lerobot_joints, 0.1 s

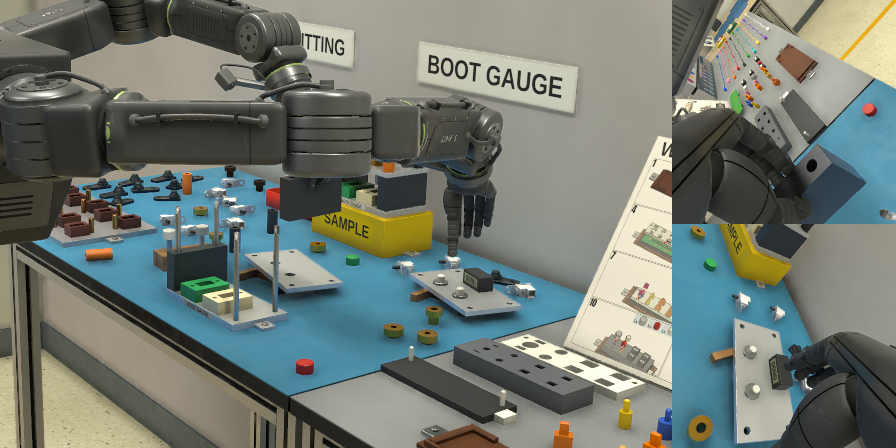R joints 97 49 -103 75 111 -48 -25, 632 -251 124, 0 1 -100, 72 69 1, 81, tips 13 -10 103, 18 89 104, 3 90 105, -11 90 102, -24 88 86. L joints 108 10 -97 92 107 -47 -10, 454 -145 208, 10 0 -100, -4 100 -1, 16, tips 13 -23 104, 17 -52 106, 3 -52 105, -10 -51 103, -23 -47 92. Torso joints 653. Base. Camera -338 -1383 549, 54 80 -27, 83 -55 4
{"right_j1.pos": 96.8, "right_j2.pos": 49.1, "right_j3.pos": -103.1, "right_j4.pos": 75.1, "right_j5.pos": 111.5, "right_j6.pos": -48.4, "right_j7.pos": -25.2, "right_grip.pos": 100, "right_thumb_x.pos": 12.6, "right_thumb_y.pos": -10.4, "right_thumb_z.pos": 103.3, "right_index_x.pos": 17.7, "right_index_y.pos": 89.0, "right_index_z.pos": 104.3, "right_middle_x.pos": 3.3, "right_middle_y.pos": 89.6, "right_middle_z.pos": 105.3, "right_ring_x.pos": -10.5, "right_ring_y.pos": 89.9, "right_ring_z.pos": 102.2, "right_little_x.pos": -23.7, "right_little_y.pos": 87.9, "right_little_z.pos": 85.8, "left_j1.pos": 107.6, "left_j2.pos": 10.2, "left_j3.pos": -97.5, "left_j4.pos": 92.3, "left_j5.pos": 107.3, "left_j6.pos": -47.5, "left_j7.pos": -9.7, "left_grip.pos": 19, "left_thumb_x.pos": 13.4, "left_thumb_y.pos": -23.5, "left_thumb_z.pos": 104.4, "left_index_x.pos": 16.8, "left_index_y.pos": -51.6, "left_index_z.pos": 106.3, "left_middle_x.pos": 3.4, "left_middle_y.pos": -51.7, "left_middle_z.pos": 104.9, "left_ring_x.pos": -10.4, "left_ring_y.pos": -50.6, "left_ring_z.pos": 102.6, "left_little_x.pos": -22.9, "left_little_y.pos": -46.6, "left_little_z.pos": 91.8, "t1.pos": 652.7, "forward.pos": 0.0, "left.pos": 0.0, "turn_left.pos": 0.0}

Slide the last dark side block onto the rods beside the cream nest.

{"right_j1.pos": 96.8, "right_j2.pos": 49.1, "right_j3.pos": -103.1, "right_j4.pos": 75.1, "right_j5.pos": 111.5, "right_j6.pos": -48.4, "right_j7.pos": -25.2, "right_grip.pos": 100, "right_thumb_x.pos": 12.5, "right_thumb_y.pos": -10.3, "right_thumb_z.pos": 103.3, "right_index_x.pos": 17.8, "right_index_y.pos": 89.0, "right_index_z.pos": 104.3, "right_middle_x.pos": 3.3, "right_middle_y.pos": 89.6, "right_middle_z.pos": 105.3, "right_ring_x.pos": -10.6, "right_ring_y.pos": 89.9, "right_ring_z.pos": 102.2, "right_little_x.pos": -23.7, "right_little_y.pos": 87.8, "right_little_z.pos": 85.8, "left_j1.pos": 114.4, "left_j2.pos": 14.6, "left_j3.pos": -99.3, "left_j4.pos": 106.6, "left_j5.pos": 103.0, "left_j6.pos": -44.3, "left_j7.pos": 5.3, "left_grip.pos": 1, "left_thumb_x.pos": 14.1, "left_thumb_y.pos": -47.2, "left_thumb_z.pos": 95.5, "left_index_x.pos": 16.6, "left_index_y.pos": -36.3, "left_index_z.pos": 100.7, "left_middle_x.pos": 3.7, "left_middle_y.pos": -47.0, "left_middle_z.pos": 102.7, "left_ring_x.pos": -10.2, "left_ring_y.pos": -46.4, "left_ring_z.pos": 101.1, "left_little_x.pos": -22.6, "left_little_y.pos": -47.2, "left_little_z.pos": 91.8, "t1.pos": 652.5, "forward.pos": 0.1, "left.pos": -0.2, "turn_left.pos": 0.0}
